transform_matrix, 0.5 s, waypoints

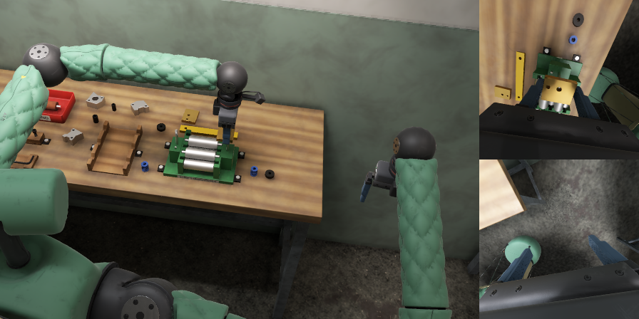R 510 -714 235, 0 0 -100, 0 -100 0, 110. L 696 -252 156, 0 0 -100, -99 -13 0, 58. Base. Camera -305 -482 1228, 64 12 -76, 25 -97 6
right matrix: 1.000 0.000 -0.002 0.510 0.000 -1.000 0.000 -0.714 -0.002 0.000 -1.000 0.235; gripper: 0.110
left matrix: 0.129 -0.992 -0.002 0.696 -0.992 -0.129 0.001 -0.252 -0.001 0.002 -1.000 0.156; gripper: 0.058
base: 0.000 0.000 0.000

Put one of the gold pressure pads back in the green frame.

right matrix: 1.000 0.000 -0.003 0.510 0.000 -1.000 0.001 -0.714 -0.003 -0.001 -1.000 0.235
left matrix: 0.129 -0.992 -0.002 0.696 -0.992 -0.129 0.001 -0.253 -0.001 0.002 -1.000 0.140; gripper: 0.048
